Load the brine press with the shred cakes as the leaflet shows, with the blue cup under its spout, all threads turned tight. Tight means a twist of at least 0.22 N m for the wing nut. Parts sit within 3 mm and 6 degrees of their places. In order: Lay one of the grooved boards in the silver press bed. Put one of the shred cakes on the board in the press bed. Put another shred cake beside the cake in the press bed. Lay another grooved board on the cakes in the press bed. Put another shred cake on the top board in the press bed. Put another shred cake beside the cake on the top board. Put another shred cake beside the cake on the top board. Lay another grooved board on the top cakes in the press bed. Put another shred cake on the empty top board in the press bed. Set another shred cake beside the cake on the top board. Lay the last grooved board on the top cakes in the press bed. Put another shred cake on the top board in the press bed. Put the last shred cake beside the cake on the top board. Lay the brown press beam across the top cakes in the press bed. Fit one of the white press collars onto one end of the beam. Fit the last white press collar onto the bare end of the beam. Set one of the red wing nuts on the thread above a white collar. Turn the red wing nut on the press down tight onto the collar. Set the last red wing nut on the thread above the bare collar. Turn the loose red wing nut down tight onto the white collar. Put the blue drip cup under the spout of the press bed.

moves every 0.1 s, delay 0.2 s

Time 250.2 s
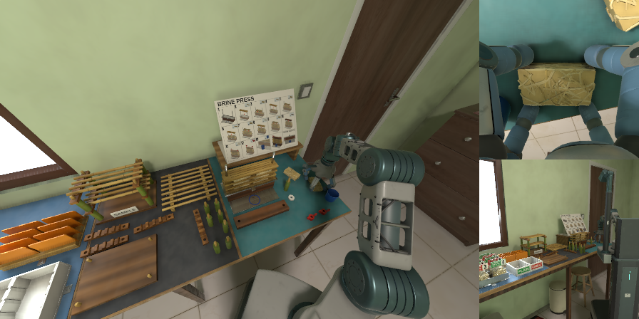C546 R600674378500600500566500575081t500450657i549500657m500550657r450500657e590575315 E525545

Rt500504501i496500501m500496501r504500501
Rt500504500m500496500r504500500
Rt500501500i499500500m500499500r501500500
Rt500505499i493500499m500492499r508500499
Rt500509498i486500497m500486497r514500497
R500498500t500511497i483500495m500482495r518500495
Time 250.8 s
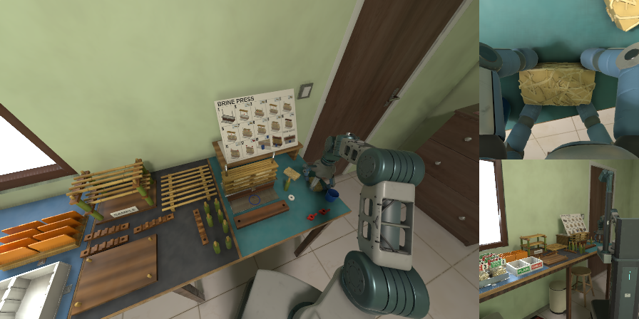C546 R600674378500600500566500575070t500455657i545500657m500545658r455500658e590575315 E525545

R500489500t500511498i484500496m500484496r516500496
R499477500t500507499i490500498m500490498r510500498
R495461497500497500500t500504500i494500499m500494499r506500499
R489450493500492500500i497500500m500497500r504500500
R476451486500483500500t500502500i497500500m500497500r503500500
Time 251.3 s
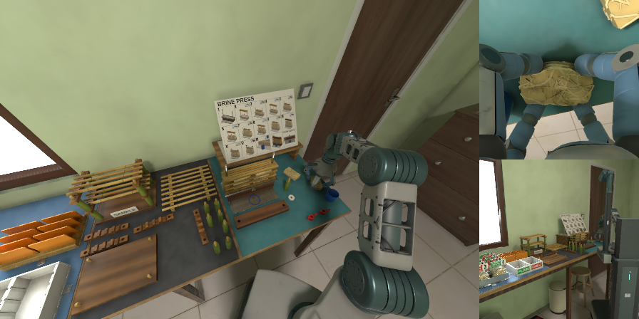C546 R600668378500600500565500576054t500462656i536500656m500536656r464500656e589572312 E525545

R463459480500474500500t500502500i498500500m500498500r503500500
R454469475499468500500t500502500r503500499
R449478472499465500500t500502500i497500499m500497499r503500499
R447483470499464500500i497500499r503500499
R446483470499463500500m500497499r503500499
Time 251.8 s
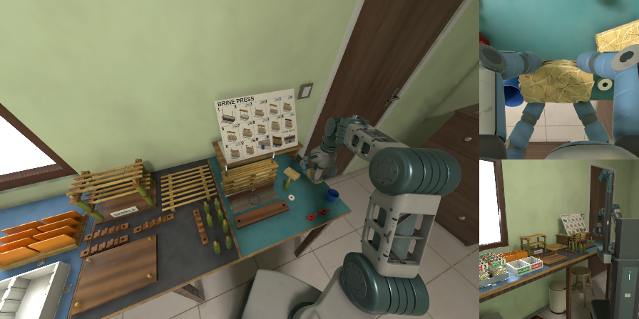C546 R582646368500600500528500596060t500460658i540500658m500540658r460500658e581560297 E525545

R446483470499463500500t500502499i497500499
R446484471499463500500
R447484470499463500500
R447483471499463501500
R447483472499463501500t500502500
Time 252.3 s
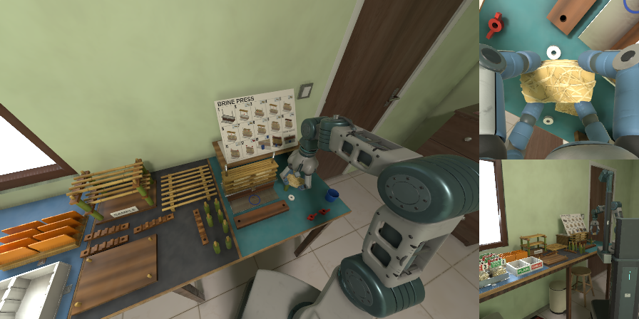C546 R554637352501600500461500592062t500459657i541500658m500541658r459500658e574554284 E525545

R446484474500464500500m500497499r503500499
R444485486500467500500
R443487501499472500500
R448492522499481500500
R455496538499490501500e462514542
